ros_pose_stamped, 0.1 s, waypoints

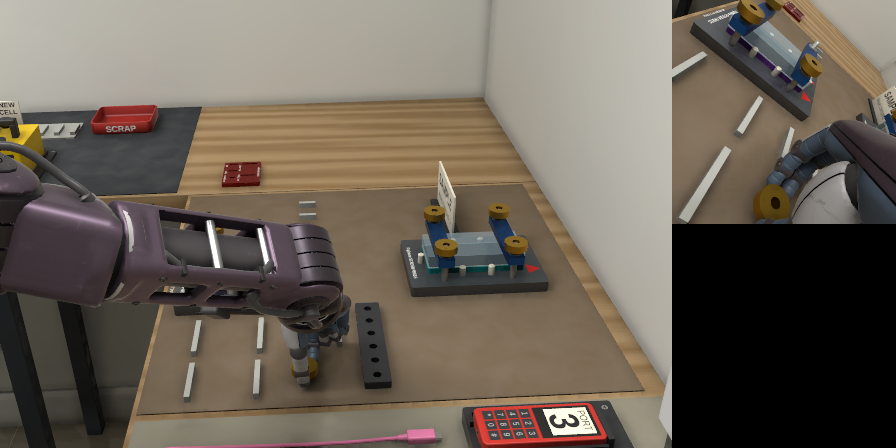R 428 -355 16, 0 0 -100, 49 87 0, 23, tips 12 19 105, 20 54 105, 6 54 106, -8 34 55, -18 33 50. Base. Camera 190 -968 537, 36 80 -48, 91 -42 -2
pose: {position: {x: 0.4279, y: -0.3546, z: 0.0156}, orientation: {x: -0.256, y: -0.967, z: -0.001, w: 0.001}}
gripper: {position: 0.0226}
thumb: {thumb_x: 0.0122, thumb_y: 0.0189, thumb_z: 0.1048}
index: {index_x: 0.0204, index_y: 0.0541, index_z: 0.1054}
middle: {middle_x: 0.0058, middle_y: 0.0542, middle_z: 0.1056}
ring: {ring_x: -0.0084, ring_y: 0.0343, ring_z: 0.0553}
little: {little_x: -0.0182, little_y: 0.0330, little_z: 0.0498}
base: {forward: 0.0000, left: 0.0000, turn_left: 0.000}

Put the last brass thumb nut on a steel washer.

pose: {position: {x: 0.4283, y: -0.3533, z: 0.0287}, orientation: {x: -0.259, y: -0.966, z: 0.000, w: 0.001}}
gripper: {position: 0.0055}
thumb: {thumb_x: 0.0132, thumb_y: 0.0311, thumb_z: 0.1023}
index: {index_x: 0.0193, index_y: 0.0465, index_z: 0.1040}
middle: {middle_x: 0.0048, middle_y: 0.0509, middle_z: 0.1036}
ring: {ring_x: -0.0084, ring_y: 0.0343, ring_z: 0.0538}
little: {little_x: -0.0172, little_y: 0.0330, little_z: 0.0478}
base: {forward: 0.0000, left: -0.0001, turn_left: 0.000}
